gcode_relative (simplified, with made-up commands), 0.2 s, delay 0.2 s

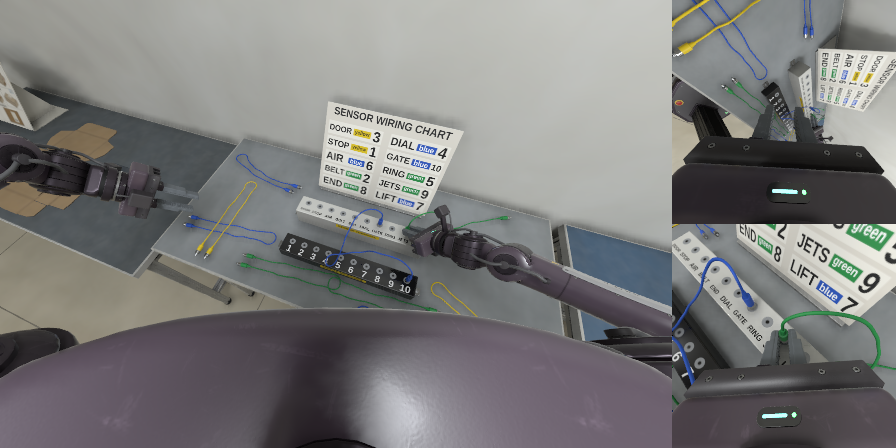R 445 -225 96, 62 36 -70, 50 -87 0, 12. L 445 366 249, 22 -65 -72, 55 -53 65, 28. Base. Head 0 60. Camera 120 1 708, 50 0 -87, 0 -100 0

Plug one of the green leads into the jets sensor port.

T1 G91 G1 X0.0 Y0.0 Z0.0 A0.0 B0.0 C0.0 S28.0
